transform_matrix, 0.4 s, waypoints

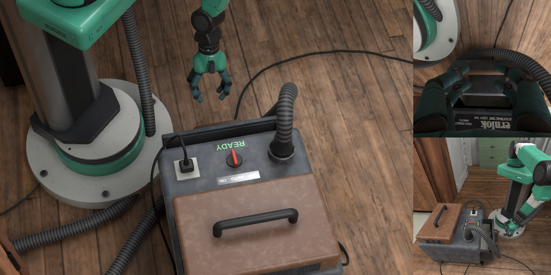R 310 186 306, 18 -26 -95, 72 70 -5, 45, tips 18 -31 147, 18 31 147, -18 31 146, -18 -31 147. Camera 989 -791 1932, -31 44 -84, 83 56 -2
matrix: -0.674 0.716 0.183 0.310 0.669 0.696 -0.260 0.186 -0.314 -0.053 -0.948 0.306; gripper: 0.045; thumb: 0.018 -0.031 0.147; index: 0.018 0.031 0.147; middle: -0.018 0.031 0.146; ring: -0.018 -0.031 0.147

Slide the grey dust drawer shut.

matrix: -0.666 0.705 0.243 0.317 0.663 0.709 -0.241 0.187 -0.342 0.001 -0.940 0.237; gripper: 0.046; middle: -0.018 0.031 0.147; ring: -0.018 -0.032 0.147
